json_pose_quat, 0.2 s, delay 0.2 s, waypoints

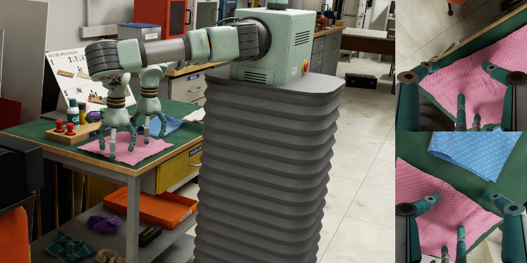R 441 60 826, 0 0 -100, -100 0 0, 90, tips 0 -53 147, 46 26 147, -46 26 147. L 442 248 826, 0 0 -100, 100 0 0, 89, tips 0 53 147, 46 -26 147, -46 -26 147. Base. Camera -470 1428 1382, 44 -85 -31, -88 -48 6
{"right": {"position": [0.441, 0.060, 0.826], "rotation": [0.001, 0.708, -0.707, 0.001], "gripper": 0.090, "thumb": [0.000, -0.053, 0.147], "index": [0.046, 0.026, 0.147], "middle": [-0.046, 0.026, 0.147]}, "left": {"position": [0.442, 0.248, 0.826], "rotation": [0.000, 0.707, 0.707, 0.001], "gripper": 0.089, "thumb": [0.000, 0.053, 0.147], "index": [0.046, -0.026, 0.147], "middle": [-0.046, -0.026, 0.147]}, "base": [0.000, 0.000, 0.000]}

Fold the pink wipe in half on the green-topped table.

{"right": {"position": [0.440, 0.059, 0.811], "rotation": [0.000, 0.705, -0.710, -0.002], "middle": [-0.046, 0.027, 0.147]}, "left": {"position": [0.441, 0.248, 0.812], "rotation": [0.002, 0.712, 0.702, 0.002], "middle": [-0.045, -0.026, 0.147]}}
